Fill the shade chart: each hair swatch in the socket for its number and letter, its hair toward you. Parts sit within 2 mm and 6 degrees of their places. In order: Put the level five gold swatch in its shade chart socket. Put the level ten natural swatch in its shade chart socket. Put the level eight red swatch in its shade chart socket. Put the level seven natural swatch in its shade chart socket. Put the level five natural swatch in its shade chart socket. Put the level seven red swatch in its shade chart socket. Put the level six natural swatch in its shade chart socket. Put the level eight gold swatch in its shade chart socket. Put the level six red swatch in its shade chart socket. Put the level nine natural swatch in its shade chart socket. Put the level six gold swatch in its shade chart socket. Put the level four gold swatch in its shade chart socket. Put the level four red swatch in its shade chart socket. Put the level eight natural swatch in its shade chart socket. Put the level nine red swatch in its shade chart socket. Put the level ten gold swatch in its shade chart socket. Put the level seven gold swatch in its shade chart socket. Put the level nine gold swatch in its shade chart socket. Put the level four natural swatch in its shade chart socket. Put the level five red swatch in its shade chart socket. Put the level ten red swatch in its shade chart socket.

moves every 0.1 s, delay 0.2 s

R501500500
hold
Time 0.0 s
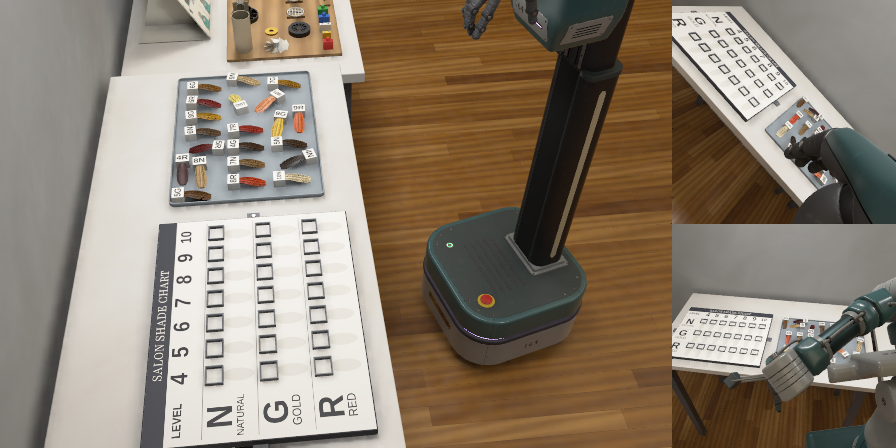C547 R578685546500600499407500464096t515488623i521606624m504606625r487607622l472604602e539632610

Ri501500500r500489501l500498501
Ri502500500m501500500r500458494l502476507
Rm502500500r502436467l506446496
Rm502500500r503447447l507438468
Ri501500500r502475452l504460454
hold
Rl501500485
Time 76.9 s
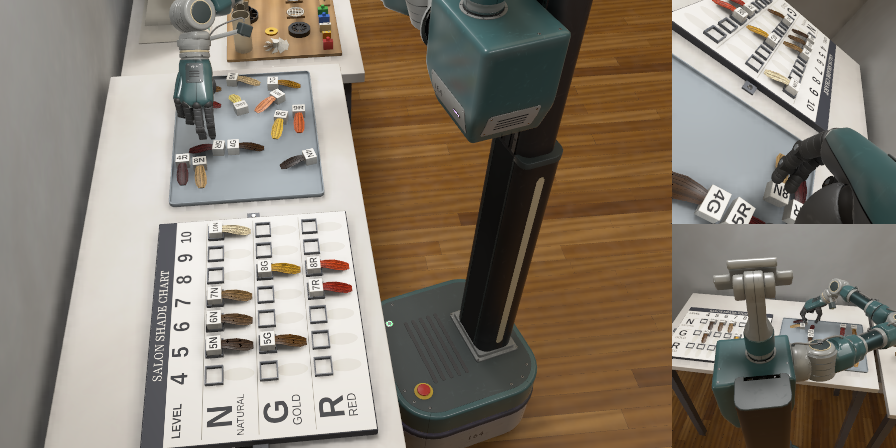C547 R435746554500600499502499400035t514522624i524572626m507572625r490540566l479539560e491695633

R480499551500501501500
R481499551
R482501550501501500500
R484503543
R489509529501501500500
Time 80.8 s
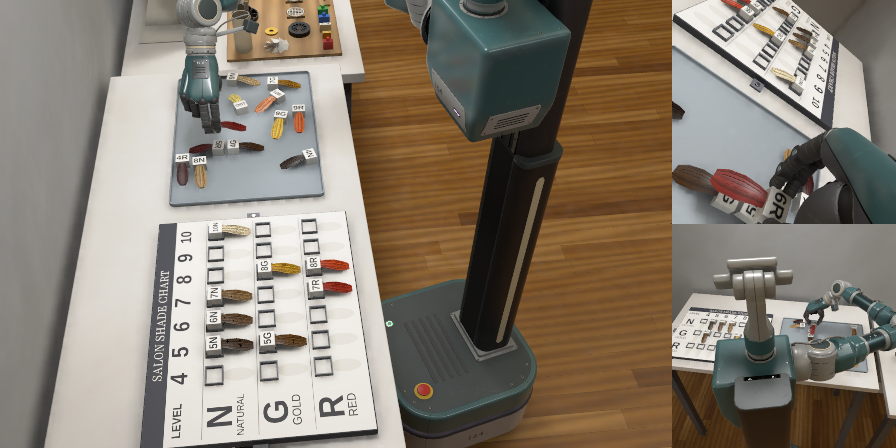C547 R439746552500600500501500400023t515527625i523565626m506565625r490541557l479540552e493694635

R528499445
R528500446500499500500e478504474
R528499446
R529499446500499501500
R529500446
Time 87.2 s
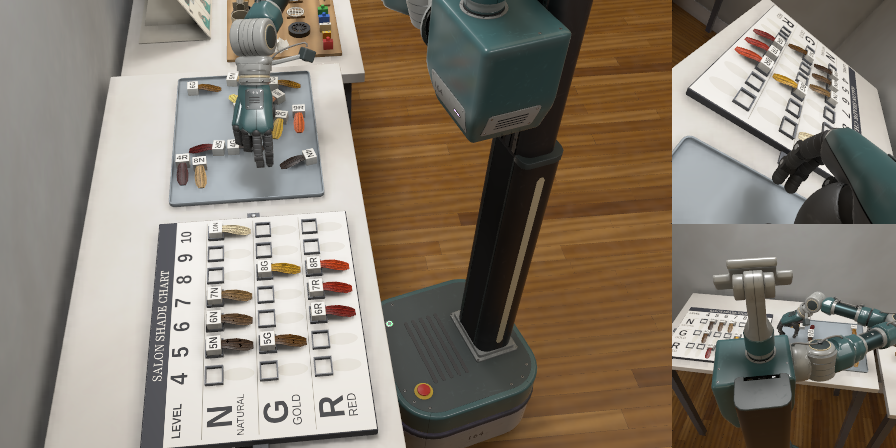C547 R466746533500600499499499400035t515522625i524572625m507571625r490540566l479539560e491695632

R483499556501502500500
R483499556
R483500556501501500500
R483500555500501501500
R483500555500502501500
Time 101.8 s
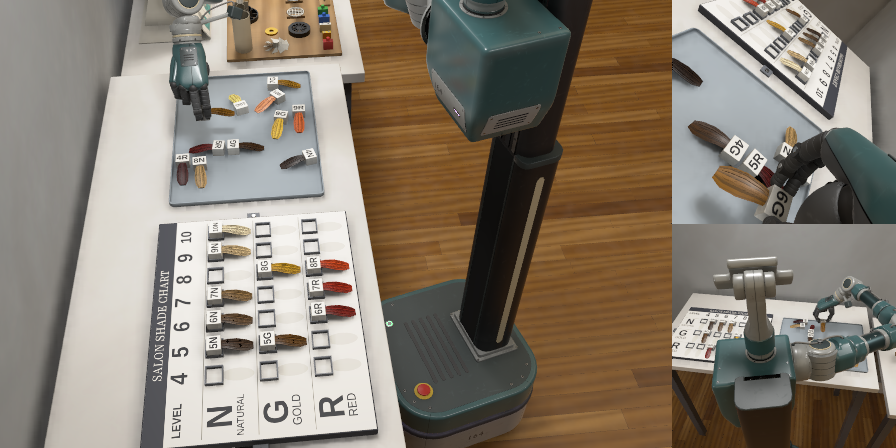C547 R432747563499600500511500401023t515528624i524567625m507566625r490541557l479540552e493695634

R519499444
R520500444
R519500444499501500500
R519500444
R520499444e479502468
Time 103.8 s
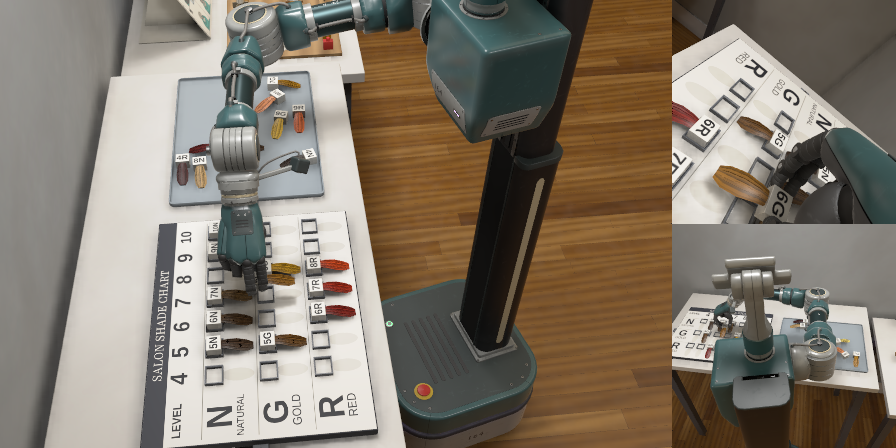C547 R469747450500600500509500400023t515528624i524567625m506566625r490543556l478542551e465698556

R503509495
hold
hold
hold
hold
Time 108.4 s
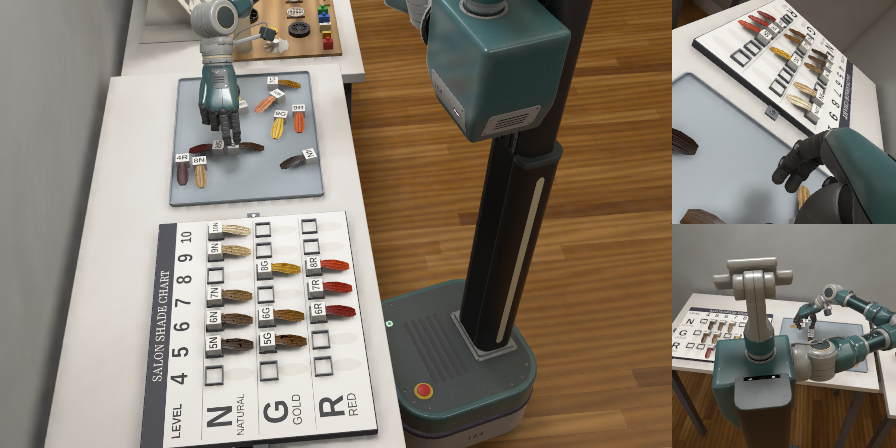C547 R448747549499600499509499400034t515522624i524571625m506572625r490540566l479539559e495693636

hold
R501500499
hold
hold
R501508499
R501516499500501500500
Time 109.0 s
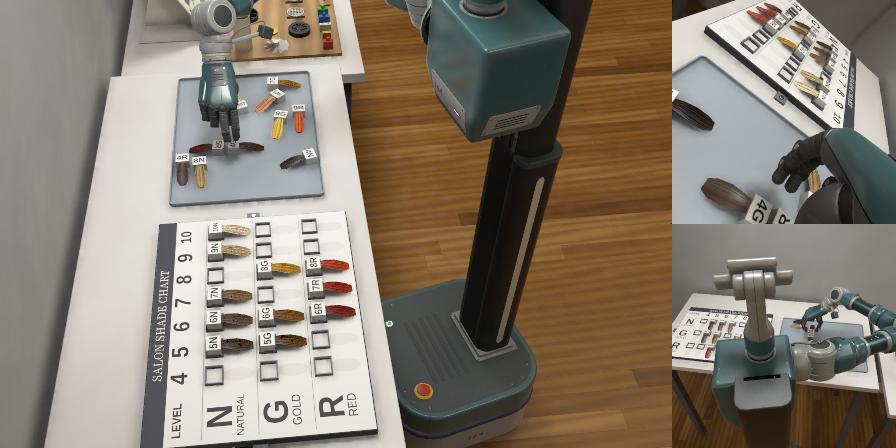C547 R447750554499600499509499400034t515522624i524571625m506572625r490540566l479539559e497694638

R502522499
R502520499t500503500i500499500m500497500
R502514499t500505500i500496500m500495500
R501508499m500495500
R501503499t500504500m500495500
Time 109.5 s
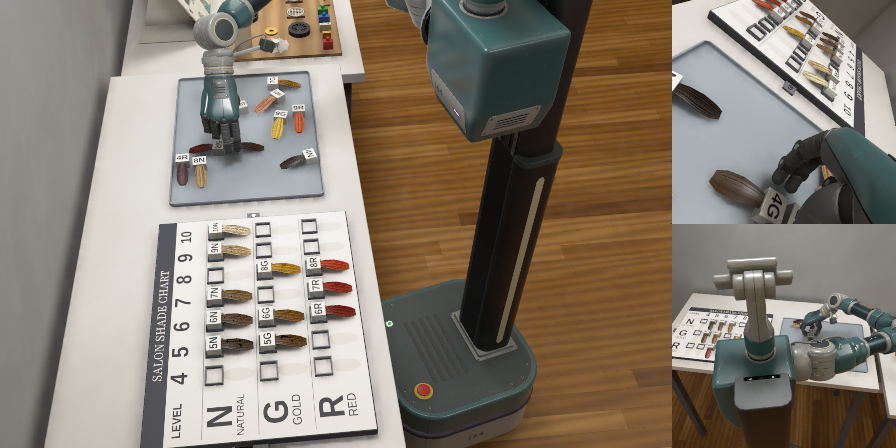C547 R447759554499600499508499400032t515524624i524571625m506571625r490540566l479539559e497696637

Rt500501500i500497500m500495500
Rt500499500i500497501m500500499
Ri500496501m500501500
R501500500t501504499i499500500m500497499
Rt501511498i499498499m500494499r500501498l500500499
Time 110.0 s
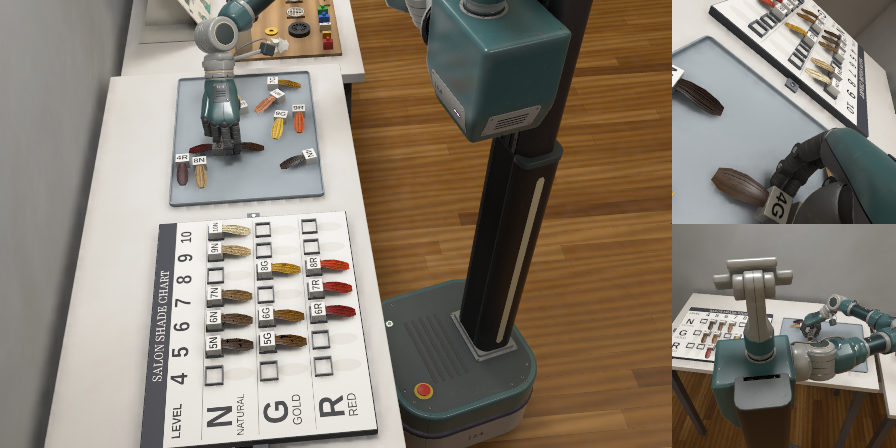C547 R447760554499600499508499400026t515525625i524566626m506567625r490540566l479539559e496696637

Rt502516496i499496498m500492498r500500497l500500497
Ri499494498l501500497
Rt501515496i499493498m499492497r500500497
Rr500500497l501501498
Rl500500498
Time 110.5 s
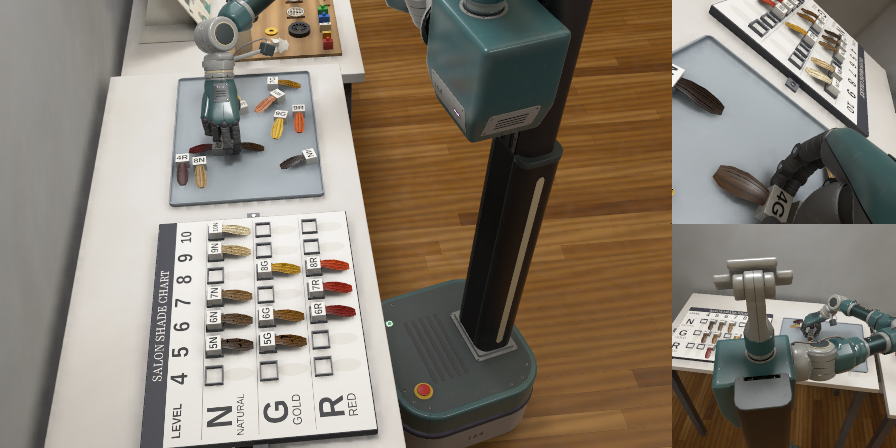C547 R447760554499600499508499400023t515528624i523567625m507566626r490540563l479539557e496696637

R501498500r500500497l500500498
R501492500t500514496l500500498
R501484498
R503474490r500501498l500501498e497491499
R505468480
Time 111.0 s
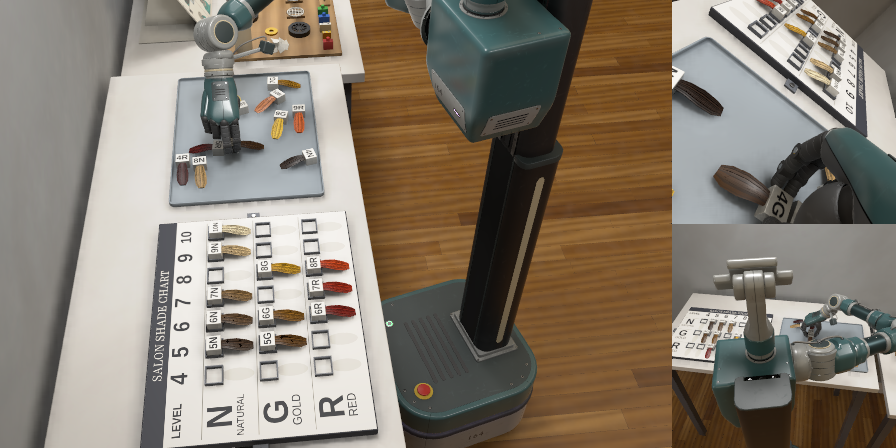C547 R446758554499600499508499400023t515528624i523566625m506566625r491540559l479540554e497696637

R508472463
R511483449r499501498l500501499
R513493442
R513497441
R514499441
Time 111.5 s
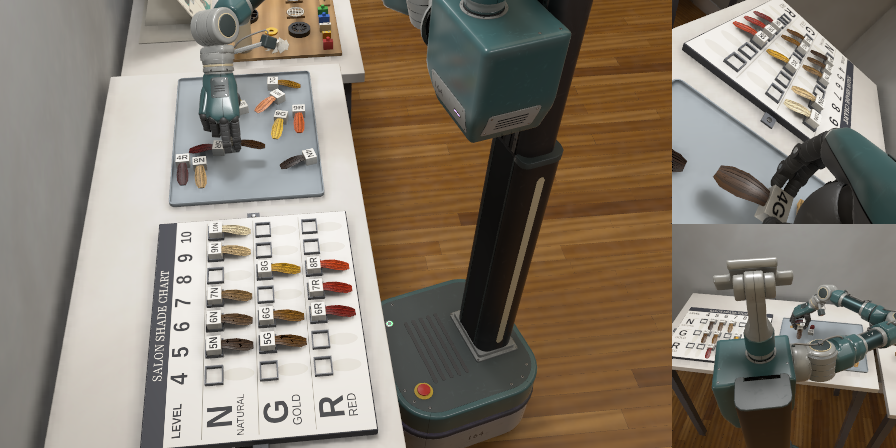C547 R450747538499600499508499400023t515528624i523566625m506566625r490541557l479541552e490694632

R514500441500500500500r500502499l500501499e472504461
R514500440e473503457
R513499440e475502454
R513500441e478503452
R513499441e481502451
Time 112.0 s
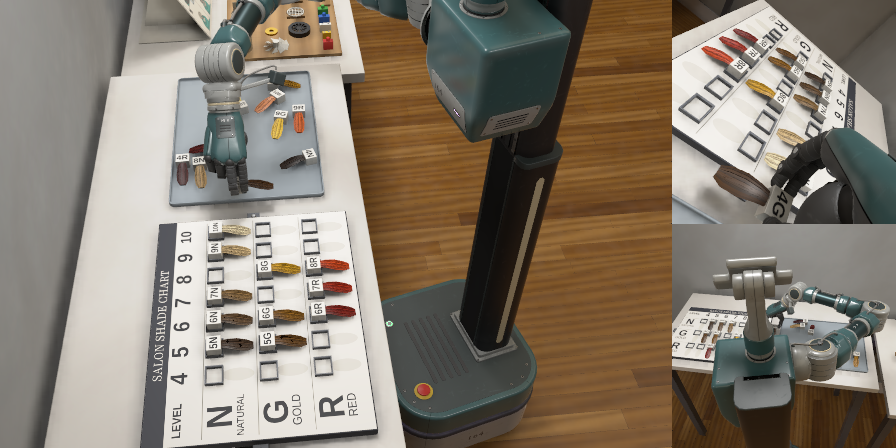C547 R456746508500600500508500400023t515528624i523566625m506566625r490543556l478542551e475697613

R513500441e484502448
R513500441t499514496i500493498e487501445
R513499441
R513499441
R513500441
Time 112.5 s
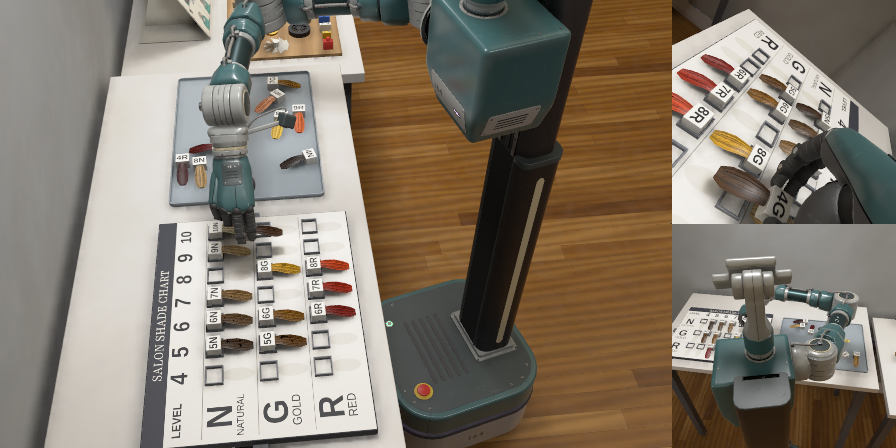C547 R462746477500600500508500400023t514528624i523566625m506566625r490543556l478542551e465698586

R513500441
R513500441e507500443
R514500441e511498442
R513499441e515497442
R513500442e520501442
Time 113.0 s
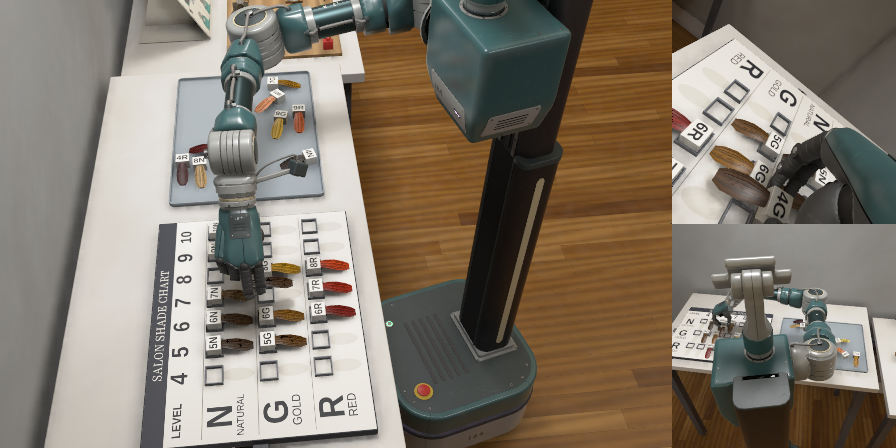C547 R468746447501600500508500400023t513528624i524566625m506566625r490543556l478542551e465698557

R512501443t502514496e525501443
R512505447e529502446
R509511462
R506515479
R501512493
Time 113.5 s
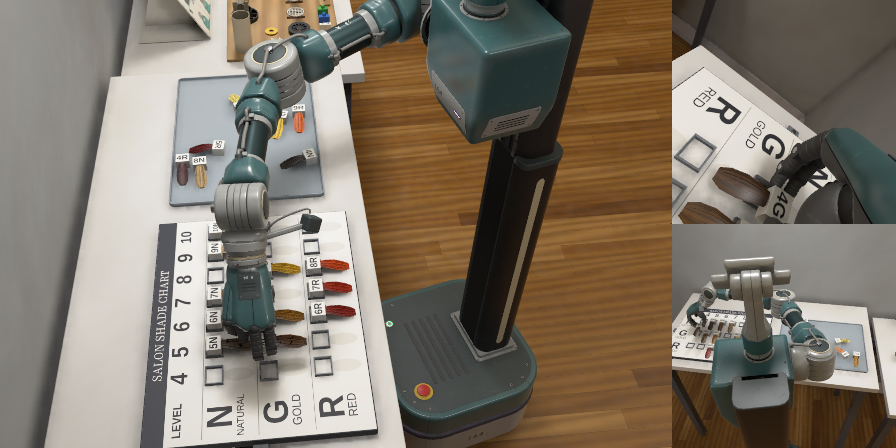C547 R474748419501600500508500400023t514528624i524566625m506566625r490543556l478542551e476698527

hold
R500500501
hold
hold
hold
hold
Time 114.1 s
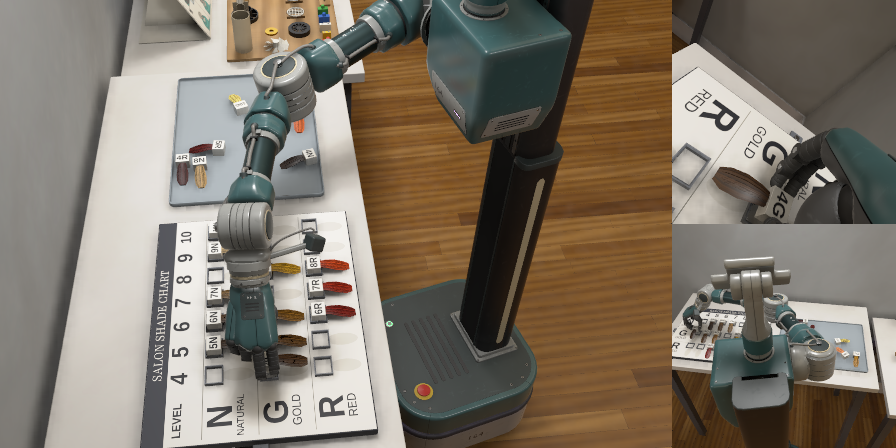C547 R474752415501600499508499400023t514528624i524566625m506566625r490543556l478542551e480700521

hold
R501500502
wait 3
R502503500499499501500
R502506500499499502500
R502508501
R501507501
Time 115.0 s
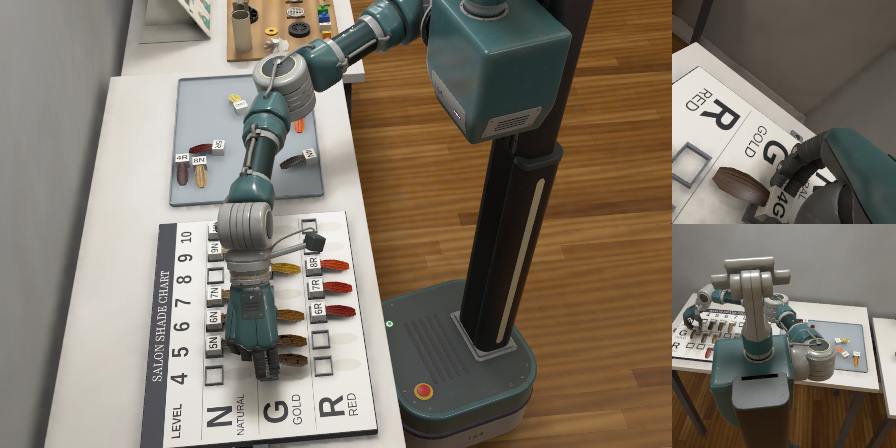C547 R474752415500600499509499400023t514528624i524566625m506566625r490543556l478542551e480701521

R501507501
R501506501t501510498i499495499m500493498
R501504501t500503499i500498499m500498499
R501502501t500499500i500501500m500501500
Rt500499500i500501500
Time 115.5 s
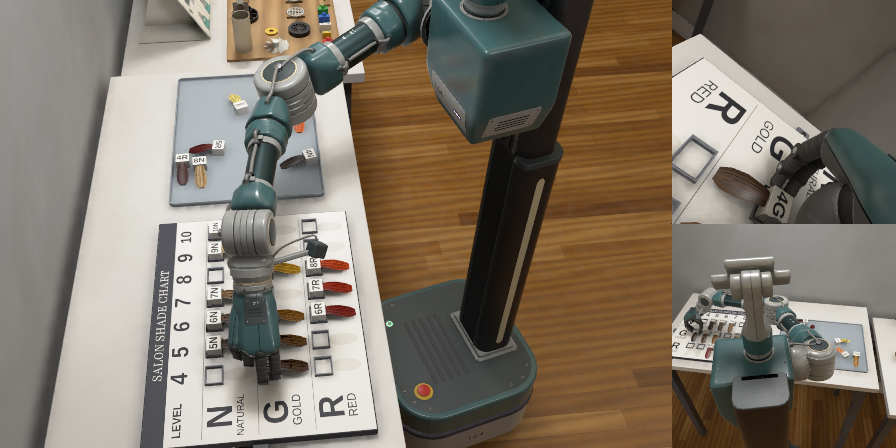C547 R474756415499600499509499400023t514528624i524566625m506566625r490543556l478542551e480703522

Rt500498500i500502500m500502500
Rt500498500i500503500m500503500
Rt500496500i500504500m500504500
R501500500t500497500i500502500m500504500r500499502l500499501
R501499500i500502500r500498504l500499503
R502492500m500501500r500497505l500499504
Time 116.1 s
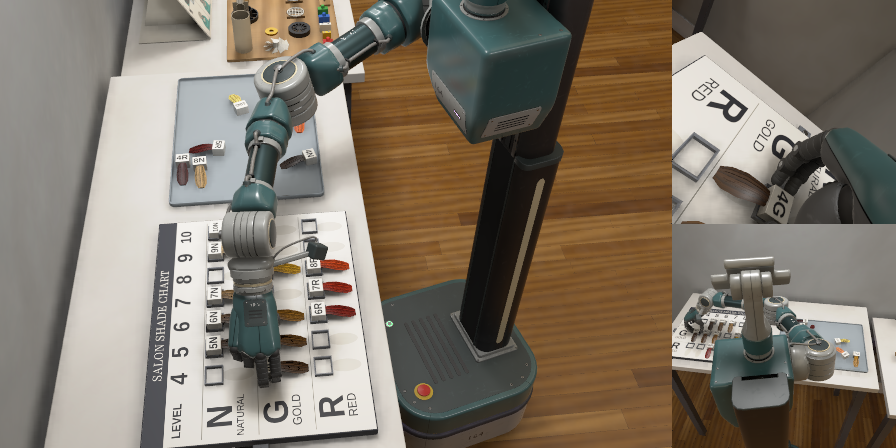C547 R474757415499600499509499400031t514524624i524570625m506570625r490543556l478542551e480703522

R501485503500501500500t501500500r500499506l501498506
R496477511500504500500r500499504
R491474522500508500500l500500503
R485479537499513500500r500500502l500500502e474483539
R481489548500516500500r500500502e473485549
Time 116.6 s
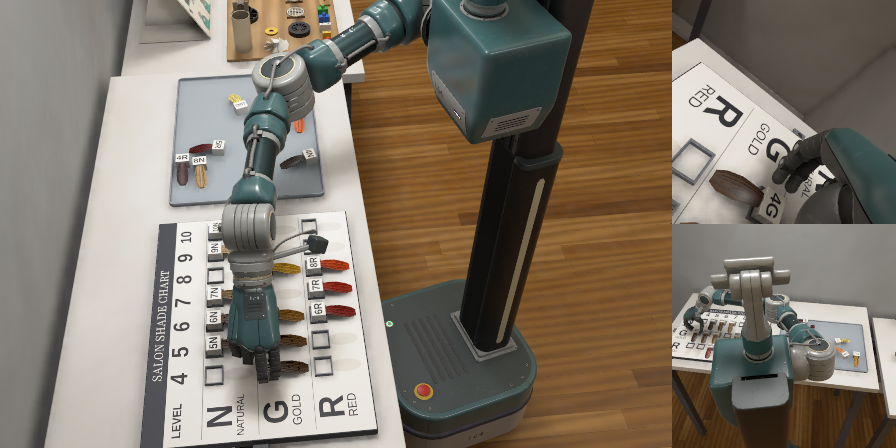C547 R474752417499600499507499400035t515522624i524572625m506572625r490541562l478540557e478701523

R478496554500518500500r500500502e476489553
R479499554500519500500r500500502e481492552
R479499554500519499500l501499501
R479500554501519499500
R478500553501519499500
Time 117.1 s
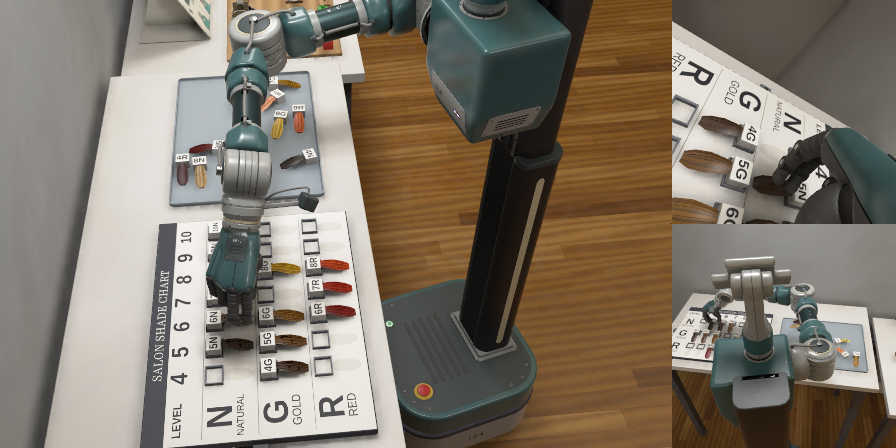C547 R464746440498600498479498402035t515522624i524572625m506572625r490540565l478540559e466693547

R479500552501519500500
R479500552501519500500e499498545
R479500553501518500500e501496545
R479500553500518499500e503496543
R479501553500519499500
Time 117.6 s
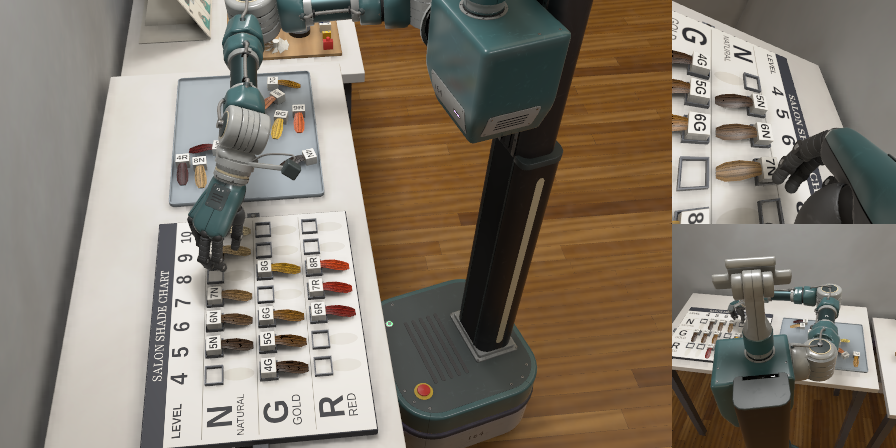C547 R453746467499600499448498415035t515522624i524572625m506572625r490540566l479539560e463693572

R479498552501519500500
R479499552501518500500
R479500552500518500500
R479500553500519500500e514497539
R479499553501519500500e514495534
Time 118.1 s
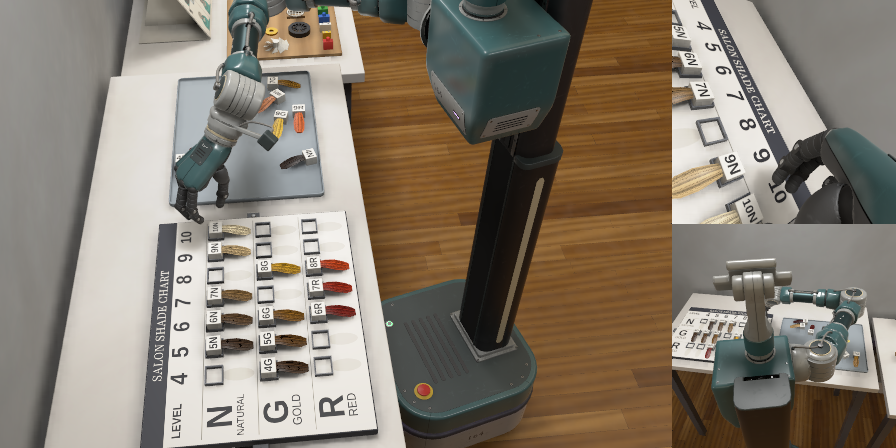C547 R441746495499600499423499436035t515522624i524572625m506572625r490540566l479539560e467692595

R479500552501519500500e515496533
R479501552500519500500e516499531
R479499552500518500500
R480500551500518500500
R481501547501517500500
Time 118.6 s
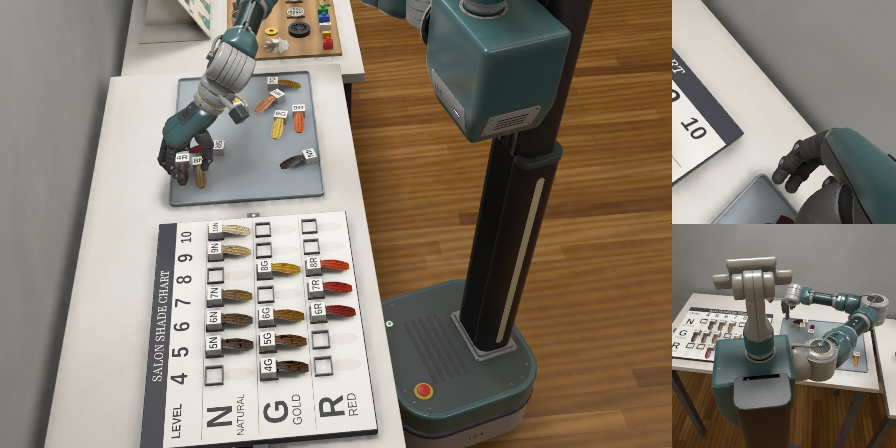C547 R430747522499600498406499465035t515522624i524572625m506572625r490540566l479539560e475691613

R486507535501512500500
R492511520500507500500
R498509508500503500500
R500503502
hold
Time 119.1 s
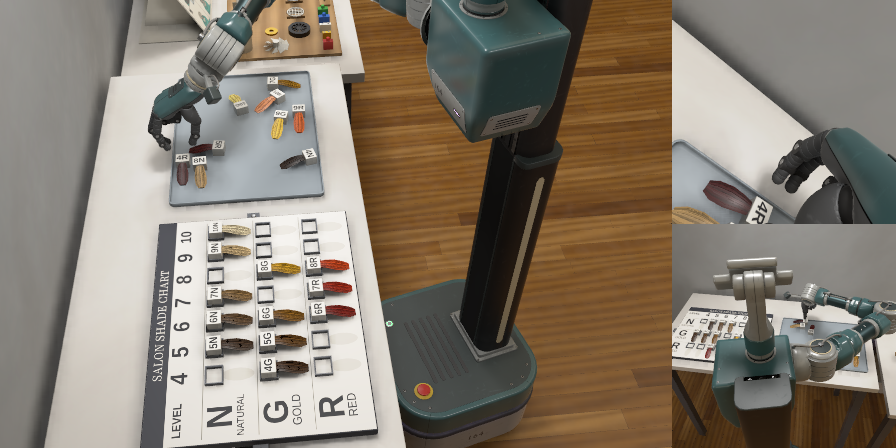C547 R421749543500600498401499488035t515522624i524572625m506572625r490540566l479539560e481692622

hold
hold
hold
R502499498
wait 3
R503503501500501505500
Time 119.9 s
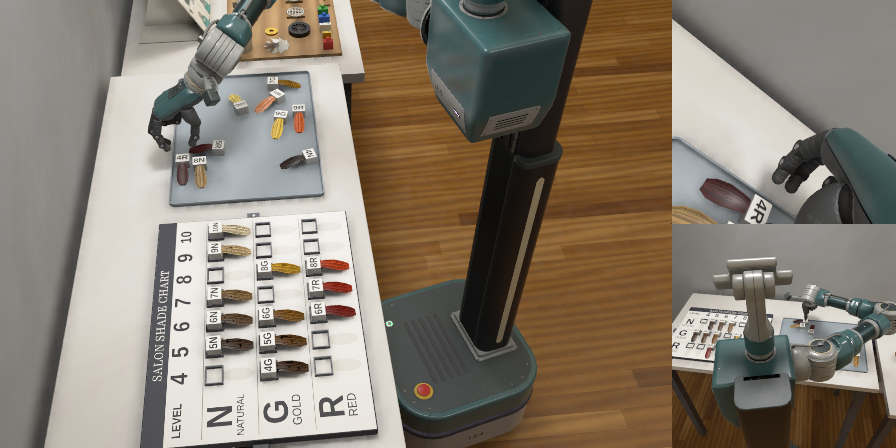C547 R421750543500600498401499489035t515522624i524572625m506572625r490540566l479539560e481692623

R506506502499501511500
R508508503499500513500
R507507504499500513500
R507507504498500513500
R507508503498500513500e508504509
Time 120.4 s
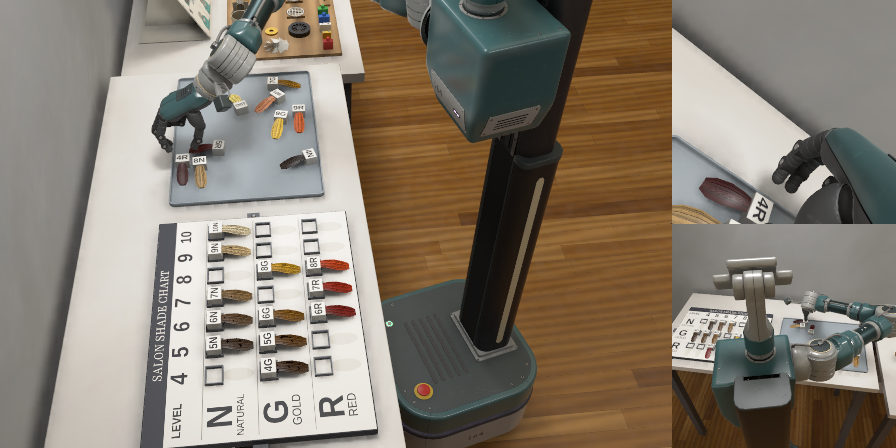C547 R422752544488599498401488490035t515522624i524572625m506572625r490540566l479539560e483694625

R505511502499499508500e505504505
R502511499
R502509496
R502503492
R503500491
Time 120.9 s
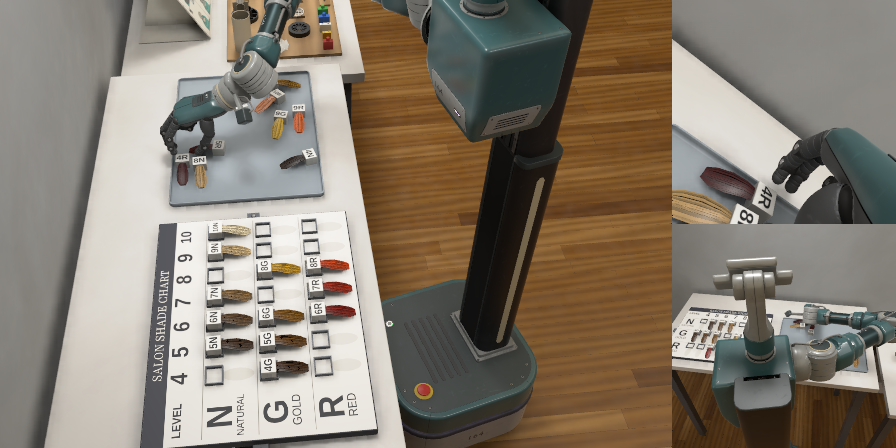C547 R424757545472596496405472490035t515522624i524572625m506572625r490540566l479539560e486697627

R502498491
R502493494
R501488498
R497484501501501493500
R493483502502501485500
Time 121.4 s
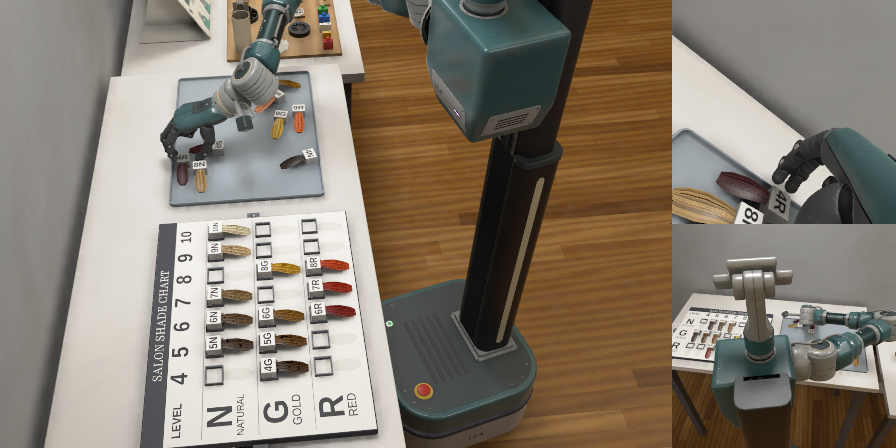C547 R424757542473596496404472490035t515522624i524572625m506572625r490540566l479539560e484698625

R490485501502500481500
R492490501502499482500
R496494500501500488500
R500497500501500495500
Re499496499
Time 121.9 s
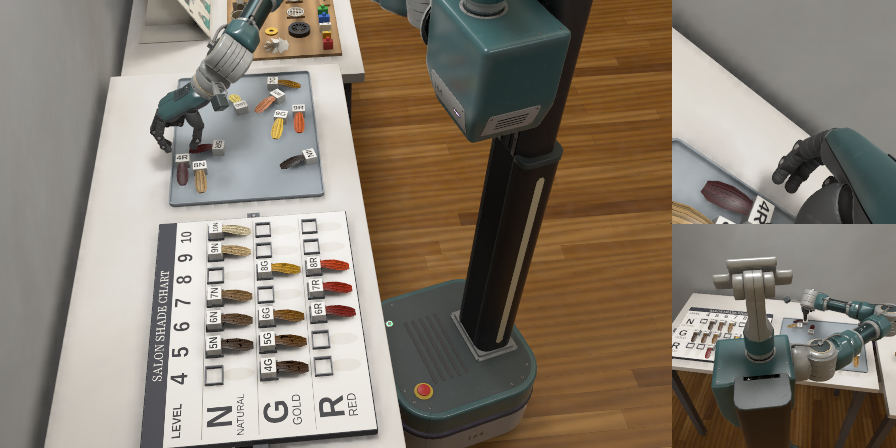C547 R421751543495600498401495490035t515522624i524572625m506572625r490540566l479539560e482693623

hold
R501500499
R501501499
R501508499
R502516500
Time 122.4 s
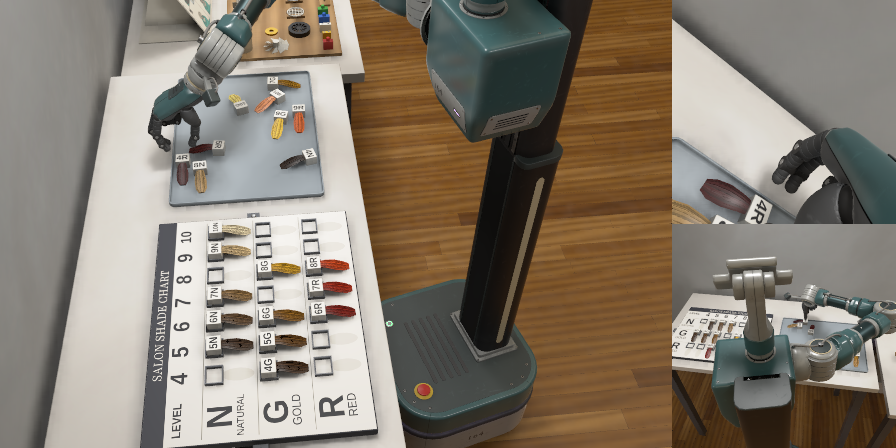C547 R421750543499600499401499489035t515522624i524572625m506572625r490540566l479539560e481691622

R502521500
R501520500t500502500i500498500m500497500
R501515499t500504500i500496500m500495500
R501509499m500495500
Rt500504500i500496500m500495500
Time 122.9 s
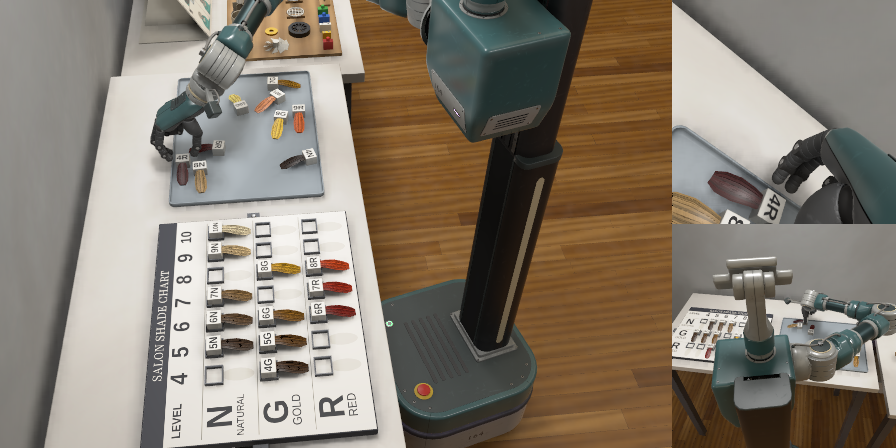C547 R421758543499600499401499490034t515522624i524571625m506572625r490540566l479539560e481694621

Rt500503500i500496500m500495500
R502500500t500499500i500496500m500499499
Rt500499500i500501500m500499499
Rt500506499i500499500m500497499r500500499l500500499
Rt501513497i499497499m500494498r500500497l500500498
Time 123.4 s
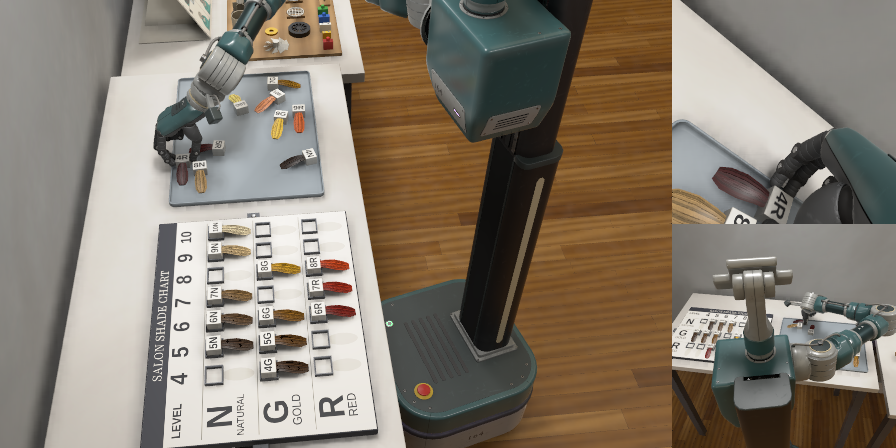C547 R421760543499600499401499489026t515525624i524566625m506566626r490540566l479539560e481695621

Rt501516496i499495499m500493498l501500497
Ri499494498r500500497
Rm500492498r500500497l501501497
Rr500500497
Rr500500497l500500498
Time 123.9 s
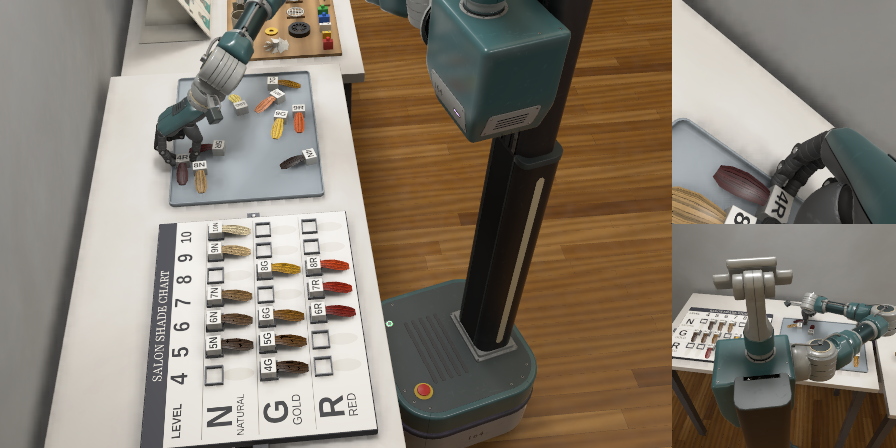C547 R421760543499600499401499489023t515527624i523566625m506566625r490540563l479539557e481695621

R501498499r500500497l500500498
R501492499
R502485498r500501497l500501498
R505474493500498500500
R509468486500495500500
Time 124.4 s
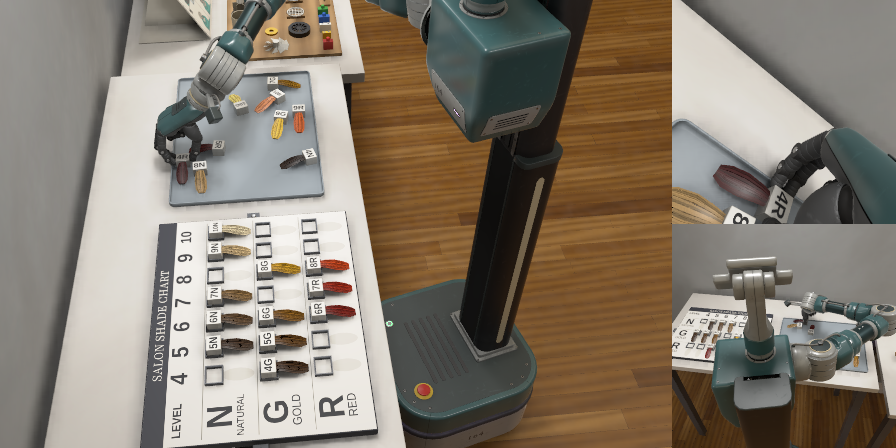C547 R421759543499600499401499490023t515527624i524566625m507565626r490540559l479540554e481695621

R517472472500490500500r499501499l500501499e493489491
R525482459500485500500e489492485
R530492451500483500500e486497479
R531496450500482500500m499492497r500501499l500501499e486502477
R531499450500482500500e485501473
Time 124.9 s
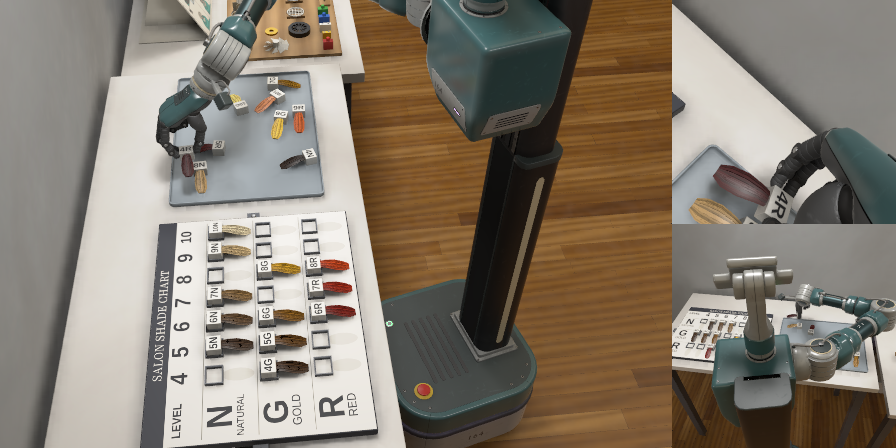C547 R427747533499600499403499477023t515527624i524566625m507565626r490541557l478541552e478690618

R531500450500482500500
R531500450500483500500
R531499450499483500500
R531499450499482500500e488503465
R531499450500482500500e489501463
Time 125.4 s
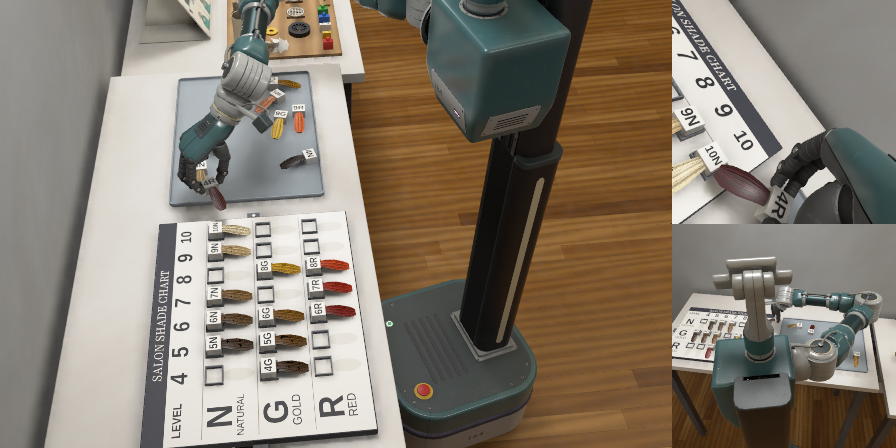C547 R442746507499600499415499448023t515527624i523566625m506565626r490542556l478542551e470691604

R531499450500482500500e490500461
R531500450500483500500e492502459
R531500451500483500500e494502458
R530499451499483500500e496500459
R530500450499482500500
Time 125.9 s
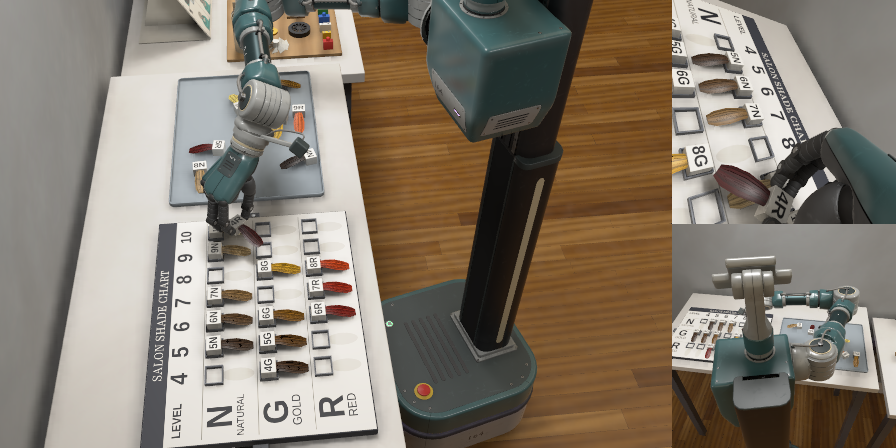C547 R458746482500600499435499424023t515527624i523566625m506565626r490542556l478542551e464692584

R531500450500482500500
R531499450500482500500
R531500451499483500500e506500455
R530499451499483500500
R530499450500482500500
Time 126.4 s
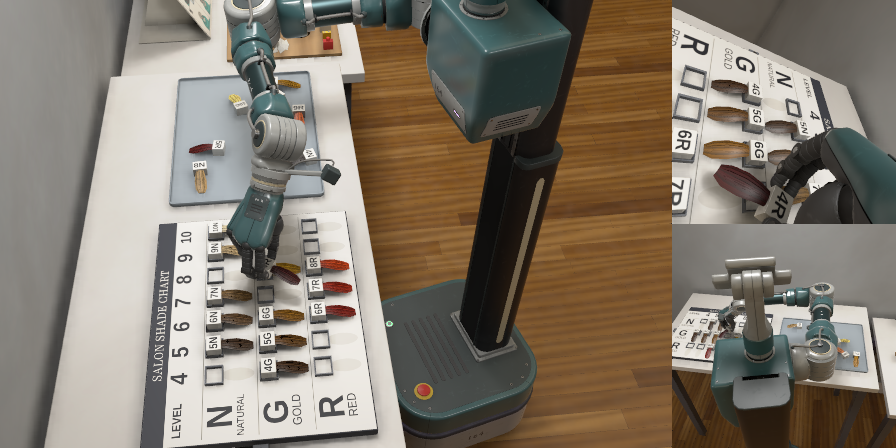C547 R473746456500600500462500408023t515527624i523566625m506565626r490542556l478542551e464693561

R531500450500482500500
R531500450499483500500
R530502453499483500500
R527506457499484500500e523507459
R520512469499489501500
